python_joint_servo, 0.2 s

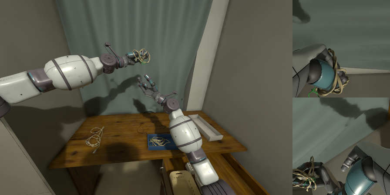R joints 58 12 -20 94 109 -33 96, 810 21 639, 1 51 86, 68 63 -38, 32, tips 21 22 153, 21 95 154, 9 54 93. L joints 118 41 -88 85 142 -7 75, 882 8 791, 8 -93 35, -95 4 32, 0, tips 16 -57 152, 30 -57 153, 5 -65 156. Torso joints 520. Base. Head 0 23. Camera 178 0 770, 92 0 -39, 0 -100 0
right.servo_j([1.016, 0.204, -0.342, 1.636, 1.905, -0.568, 1.677])
right.gripper.move(0.032)
right.move_thumb(0.021, 0.022, 0.153)
right.move_index(0.021, 0.095, 0.154)
right.move_middle(0.009, 0.054, 0.093)
left.servo_j([2.066, 0.710, -1.530, 1.491, 2.470, -0.127, 1.308])
left.gripper.move(0.000)
left.move_thumb(0.016, -0.057, 0.152)
left.move_index(0.030, -0.057, 0.153)
left.move_middle(0.005, -0.065, 0.156)
torso.move(0.520)
base.move(0.000, 0.000, 0.000)
head.move(-0.001, 0.399)

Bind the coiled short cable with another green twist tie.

right.servo_j([1.017, 0.204, -0.348, 1.632, 1.944, -0.562, 1.705])
right.move_thumb(0.021, 0.021, 0.153)
left.servo_j([2.065, 0.710, -1.530, 1.490, 2.470, -0.127, 1.307])
left.move_thumb(0.023, -0.069, 0.149)
left.move_index(0.029, -0.052, 0.151)
left.move_middle(0.006, -0.057, 0.152)
